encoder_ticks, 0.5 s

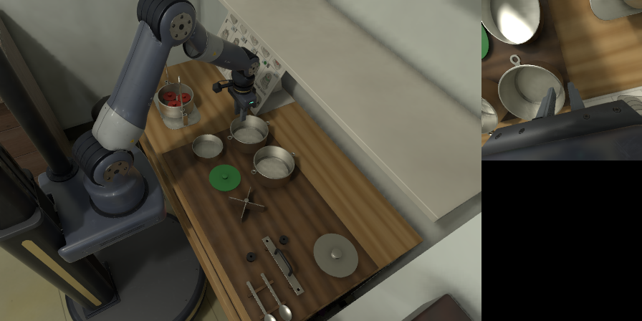R joints -13 43 84 0 52 13, 527 110 82, 1 1 -100, 0 100 1, 26. Torso joints 453. Base. Camera 69 -564 907, 35 48 -80, 86 -51 7
1900,2541,3006,2052,2637,2194,26,453,0,0,2048

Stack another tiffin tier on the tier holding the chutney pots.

1900,2569,3012,2052,2602,2194,26,453,0,0,2048
